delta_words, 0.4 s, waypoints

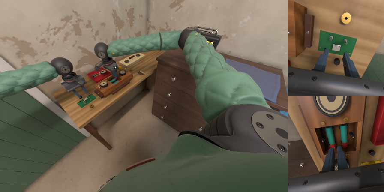R -219 460 603, 11 98 16, -82 0 57, 8. L -411 481 430, 0 100 0, -64 0 -77, 36. Base. Head -28 49. Camera 544, 0 76 65, 100 -1 0

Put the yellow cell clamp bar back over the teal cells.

R left 4 up 16 away 72 tipnear 3 ccw 27 tipleft 1 open 18 L right 0 tipaway 0 B500500500
